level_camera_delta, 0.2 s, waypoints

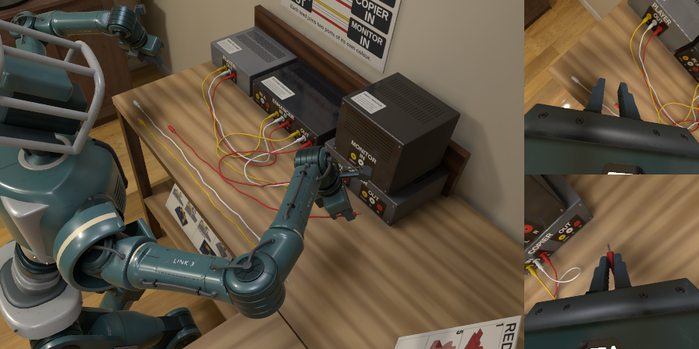R 215 858 676, 49 87 7, 13 1 -99, 10. L -304 789 1181, 18 86 47, 93 0 -36, 23. Base. Camera 993, 1 73 68, 100 -2 0

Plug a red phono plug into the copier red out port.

R534509531500464499490 L500500500500502500500 B500500500
